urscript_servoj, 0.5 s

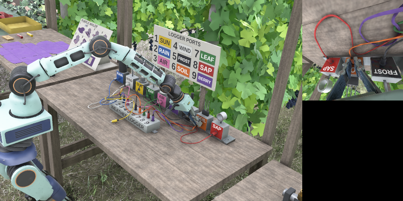R joints 24 61 -15 65 41 21 114, 721 -414 54, 55 -27 -79, 3 95 -30, 11. Torso joints 368. Base. Camera -454 -1361 922, 60 66 -45, 76 -65 5
servoj([0.4255, 1.0719, -0.2604, 1.1293, 0.7194, 0.3663, 1.9975])
rq_move(234)
set_torso([0.368])
set_base([0.000, 0.000, 0.0000])

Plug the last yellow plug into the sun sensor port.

servoj([0.4254, 1.0552, -0.2592, 1.1520, 0.7191, 0.3643, 1.9928])
rq_move(213)
set_base([0.000, 0.000, -0.0004])
